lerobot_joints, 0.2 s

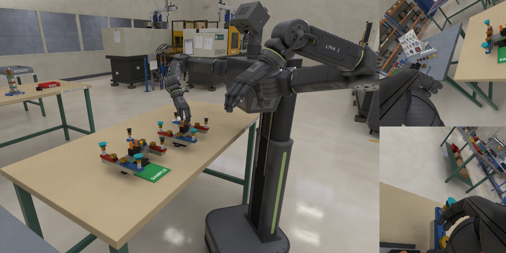R joints 98 45 -107 121 113 -47 -42, 370 -49 137, 0 0 -100, -26 97 0, 37, tips 13 14 105, 20 64 105, 5 64 105, -8 34 55, -18 33 50. L joints 68 122 -43 118 111 -71 5, 317 472 350, 0 0 -100, -100 0 0, 81, tips 13 10 103, 18 -89 104, 3 -89 105, -11 -90 102, -24 -88 86. Torso joints 743. Base. Camera 603 1023 521, -22 -91 -36, -97 24 0
{"right_j1.pos": 98.2, "right_j2.pos": 45.2, "right_j3.pos": -107.2, "right_j4.pos": 121.2, "right_j5.pos": 113.3, "right_j6.pos": -46.5, "right_j7.pos": -41.7, "right_grip.pos": 46, "right_thumb_x.pos": 12.7, "right_thumb_y.pos": 14.1, "right_thumb_z.pos": 104.6, "right_index_x.pos": 19.8, "right_index_y.pos": 64.3, "right_index_z.pos": 105.0, "right_middle_x.pos": 5.4, "right_middle_y.pos": 64.0, "right_middle_z.pos": 105.3, "right_ring_x.pos": -8.2, "right_ring_y.pos": 34.0, "right_ring_z.pos": 55.1, "right_little_x.pos": -17.8, "right_little_y.pos": 33.0, "right_little_z.pos": 49.9, "left_j1.pos": 67.8, "left_j2.pos": 121.9, "left_j3.pos": -43.4, "left_j4.pos": 118.4, "left_j5.pos": 111.1, "left_j6.pos": -70.7, "left_j7.pos": 5.1, "left_grip.pos": 100, "left_thumb_x.pos": 12.6, "left_thumb_y.pos": 10.3, "left_thumb_z.pos": 103.3, "left_index_x.pos": 17.8, "left_index_y.pos": -89.0, "left_index_z.pos": 104.3, "left_middle_x.pos": 3.4, "left_middle_y.pos": -89.5, "left_middle_z.pos": 105.3, "left_ring_x.pos": -10.6, "left_ring_y.pos": -90.1, "left_ring_z.pos": 102.1, "left_little_x.pos": -23.7, "left_little_y.pos": -87.8, "left_little_z.pos": 85.8, "t1.pos": 743.3, "forward.pos": 0.0, "left.pos": 0.0, "turn_left.pos": 0.0}

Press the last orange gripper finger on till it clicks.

{"right_j1.pos": 97.1, "right_j2.pos": 44.9, "right_j3.pos": -107.7, "right_j4.pos": 120.7, "right_j5.pos": 112.5, "right_j6.pos": -45.9, "right_j7.pos": -42.1, "right_grip.pos": 47, "right_thumb_x.pos": 12.6, "right_thumb_y.pos": 13.6, "right_thumb_z.pos": 104.6, "right_index_x.pos": 19.8, "right_index_y.pos": 64.4, "right_index_z.pos": 105.0, "right_middle_x.pos": 5.4, "right_middle_y.pos": 64.1, "right_middle_z.pos": 105.3, "right_ring_x.pos": -8.3, "right_ring_y.pos": 33.5, "right_ring_z.pos": 55.2, "right_little_x.pos": -17.6, "right_little_y.pos": 33.1, "right_little_z.pos": 49.9, "left_j1.pos": 67.7, "left_j2.pos": 121.8, "left_j3.pos": -43.4, "left_j4.pos": 118.4, "left_j5.pos": 111.0, "left_j6.pos": -70.8, "left_j7.pos": 5.1, "left_grip.pos": 100, "left_thumb_x.pos": 12.6, "left_thumb_y.pos": 10.3, "left_thumb_z.pos": 103.3, "left_index_x.pos": 17.8, "left_index_y.pos": -89.0, "left_index_z.pos": 104.3, "left_middle_x.pos": 3.4, "left_middle_y.pos": -89.5, "left_middle_z.pos": 105.3, "left_ring_x.pos": -10.6, "left_ring_y.pos": -90.1, "left_ring_z.pos": 102.1, "left_little_x.pos": -23.7, "left_little_y.pos": -87.8, "left_little_z.pos": 85.8, "t1.pos": 743.2, "forward.pos": 0.1, "left.pos": 0.0, "turn_left.pos": 0.0}
